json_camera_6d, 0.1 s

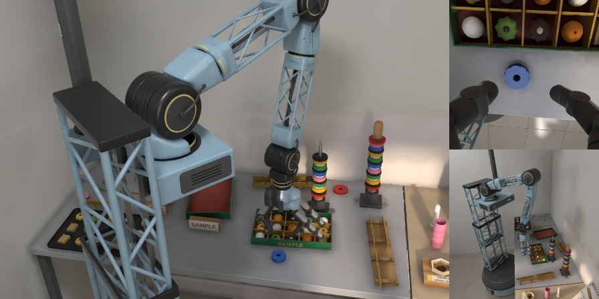R 190 260 1760, 6 85 52, 98 4 -19, 62, tips 0 -44 176, 30 124 157, 0 42 178, -30 122 159. Base. Camera 2009, -6 -86 -51
{"arm": {"position": [0.190, 0.260, 1.760], "rotation": [0.182, -0.521, 0.834, 0.981, 0.042, -0.188], "gripper": 0.062, "thumb": [0.000, -0.044, 0.176], "index": [0.030, 0.124, 0.157], "middle": [0.000, 0.042, 0.178], "ring": [-0.030, 0.122, 0.159]}, "base": [0.000, 0.000, 0.000]}

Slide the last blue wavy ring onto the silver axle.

{"arm": {"position": [0.180, 0.287, 1.760], "rotation": [0.186, -0.520, 0.833, 0.980, 0.043, -0.192], "gripper": 0.063, "thumb": [0.000, -0.044, 0.176], "index": [0.030, 0.124, 0.157], "middle": [0.000, 0.042, 0.178], "ring": [-0.030, 0.125, 0.156]}, "base": [0.000, 0.000, 0.000]}
